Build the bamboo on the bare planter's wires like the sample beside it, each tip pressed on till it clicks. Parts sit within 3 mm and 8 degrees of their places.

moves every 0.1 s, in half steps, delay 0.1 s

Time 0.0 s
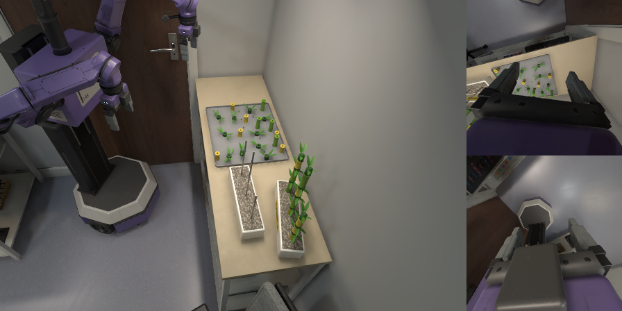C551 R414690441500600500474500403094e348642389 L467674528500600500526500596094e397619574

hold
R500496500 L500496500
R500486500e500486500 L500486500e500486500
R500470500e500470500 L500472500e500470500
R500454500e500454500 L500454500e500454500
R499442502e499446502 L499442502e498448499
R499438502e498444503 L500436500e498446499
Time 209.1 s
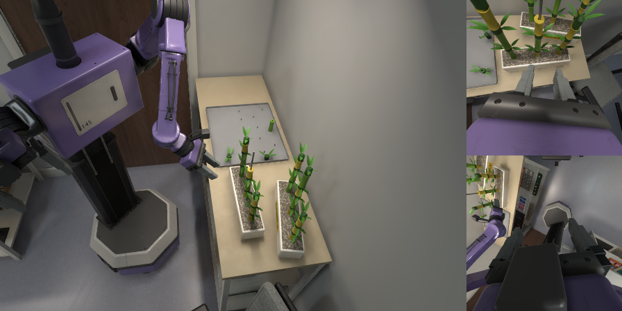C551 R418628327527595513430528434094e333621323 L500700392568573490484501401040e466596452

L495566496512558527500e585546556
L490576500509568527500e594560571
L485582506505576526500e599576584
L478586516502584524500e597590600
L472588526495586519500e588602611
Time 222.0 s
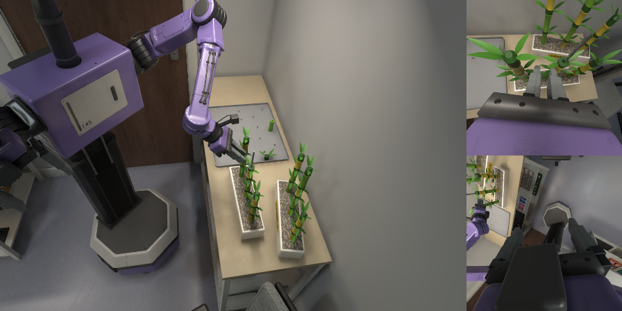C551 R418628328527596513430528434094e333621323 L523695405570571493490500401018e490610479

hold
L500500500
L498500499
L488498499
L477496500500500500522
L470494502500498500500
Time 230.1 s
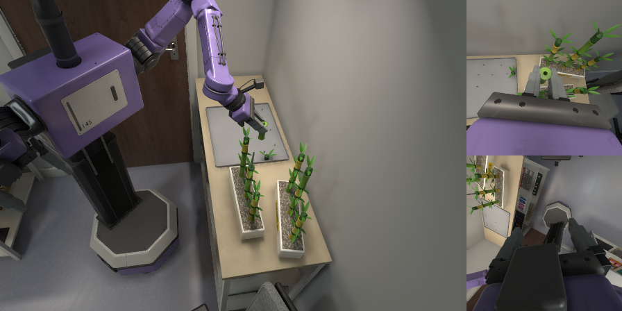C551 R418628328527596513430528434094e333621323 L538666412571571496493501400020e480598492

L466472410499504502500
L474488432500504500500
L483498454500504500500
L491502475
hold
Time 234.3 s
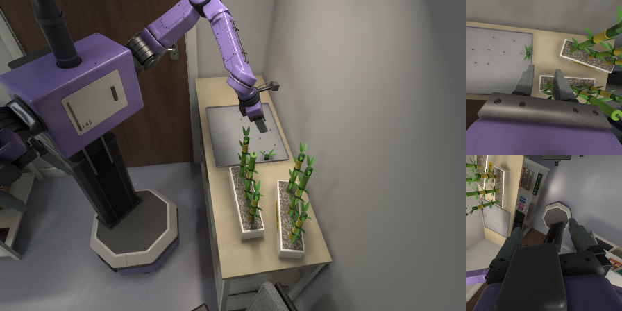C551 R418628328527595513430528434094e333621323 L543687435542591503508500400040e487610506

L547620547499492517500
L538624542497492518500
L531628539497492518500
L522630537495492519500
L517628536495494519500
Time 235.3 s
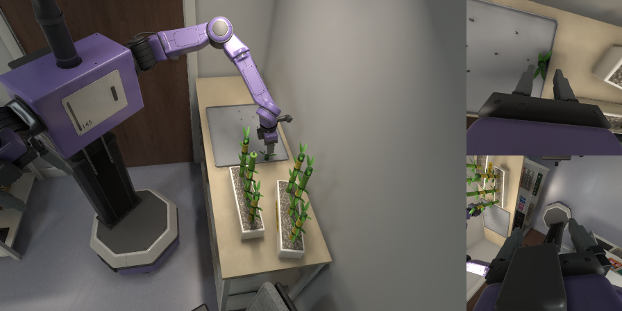C551 R418628328527596513430528434094e333621323 L556737452516599503519500402040e499637502

hold
L500502500
hold
hold
L500512500
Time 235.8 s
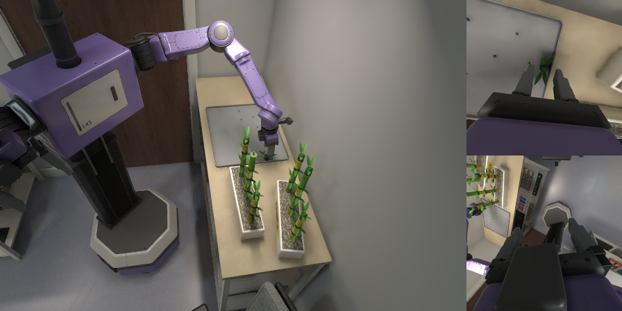C551 R418628328527596513430528434094e333621323 L557741454514599503520500402040e500639501

L500526500500502500500
L500542497
L500550497
L501546498
L500538500
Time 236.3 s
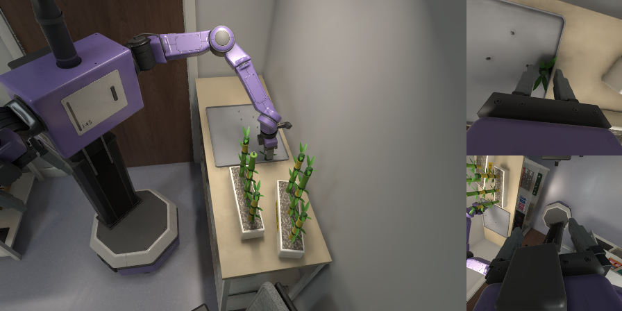C551 R418628328527596513430528434094e333621323 L557748453514599503519500402040e501642499

L500522500
hold
hold
L499500502500502500460
hold
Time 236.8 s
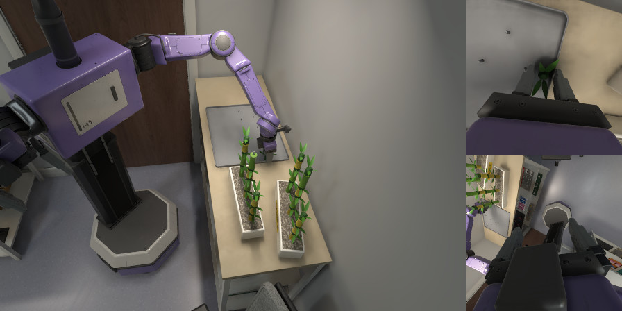C551 R418628328527596513430528434094e333621323 L557751453514599503519500402040e501645497

hold
hold
L500500500
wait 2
L500488500
L500476500
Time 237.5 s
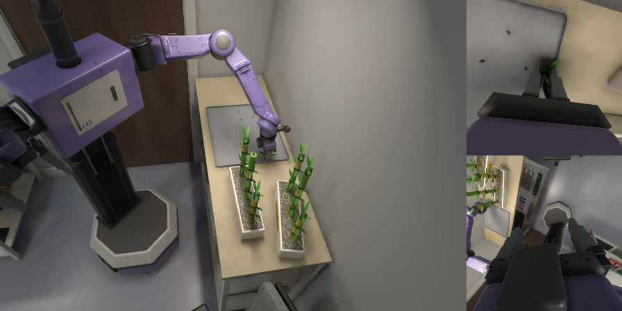C551 R418628328527596513430528434094e333621323 L557751453514599503518500402020e501645497

L498470499500502500500
L498468496500506500500
L497458490500516500500
L495444481500524500500
L489426471499534502500
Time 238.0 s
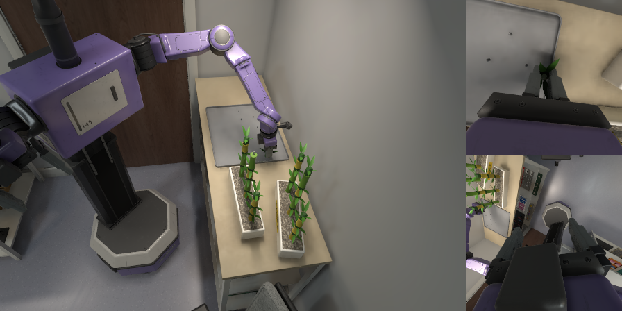C551 R418628328527596513430528434094e333621323 L557744452514599502512500401020e501641499

L485412463499540502500
L483400457499546502500e487450510
L483394454500548500500
L482394451500548500500
L481394450502548501500
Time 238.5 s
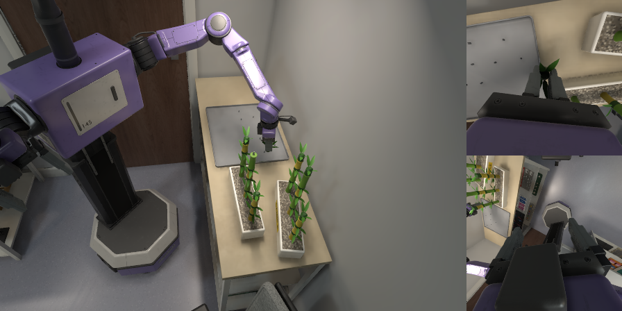C551 R418628328527596513430528434094e333621323 L553724444514599497481500402020e498632502

L479394448502548501500
L478394447500548500500
L477394444500548500500
L476394443500550500500
L475394440500548500500
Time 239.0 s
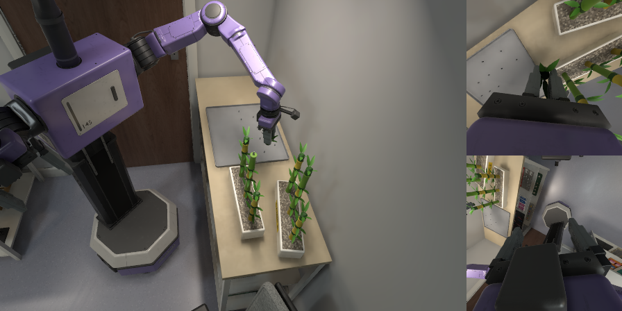C551 R418628328527596513430528434094e333621323 L549701433512599493447500415020e495623502

L474398439499548502500
L469402435499548502500
L467406431500548500500
L462414425500550500500
L457424421500548500500
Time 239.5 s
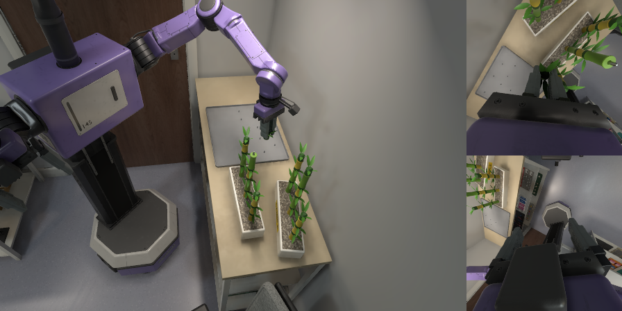C551 R418628328527596513430528434094e333621323 L542680419509599489420500440020e493615496

L454438416500548500500
L452452412500546500500
L455472417500542500500
L461490427499536502500
L472502445499526502500
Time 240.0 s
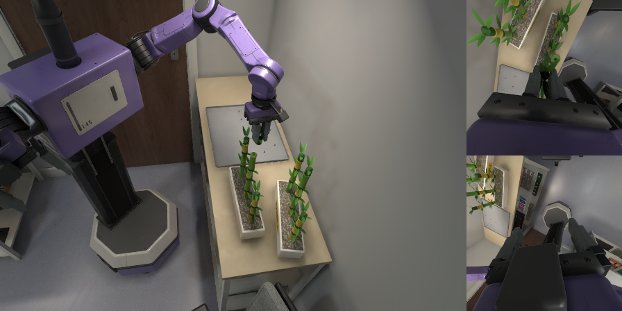C551 R418628328527596513430528434094e333621323 L533668401504599487405500470020e491610483

L482506461499518502500
L492506481
hold
L498502499
hold
hold
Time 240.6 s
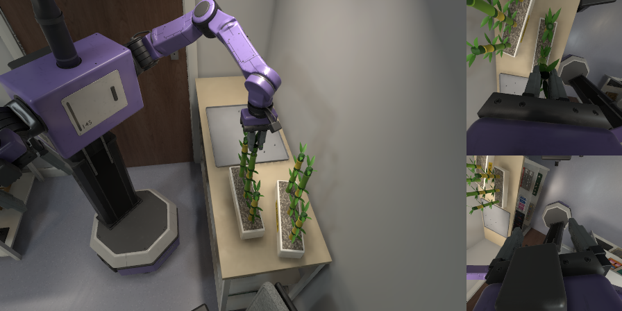C551 R418628328527596513430528434094e333621323 L529669394502599486402499480020e491611477

L500506500
L502514501501500498500
L500524503
L502532501
L500532500
L500536500
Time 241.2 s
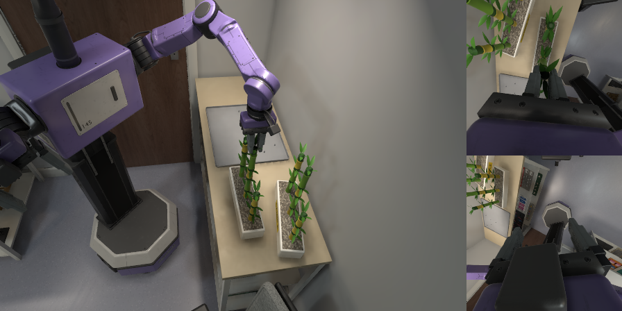C551 R418628328527596513430528434094e333621323 L529672394503599486402500480020e492612477

L498534499
hold
hold
hold
hold
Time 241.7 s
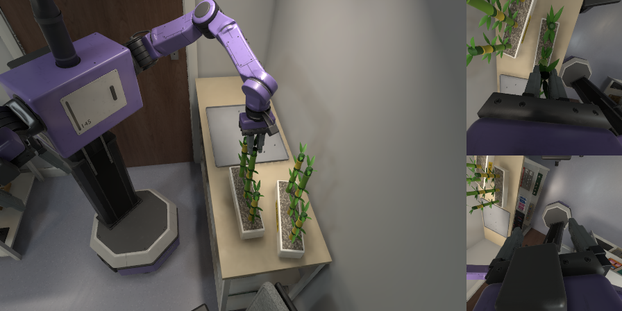C551 R417628328527595513430528434094e333621323 L529673395505599486402502480020e492613478

L498518499
L498510499
L498502499
L498496499
hold
hold
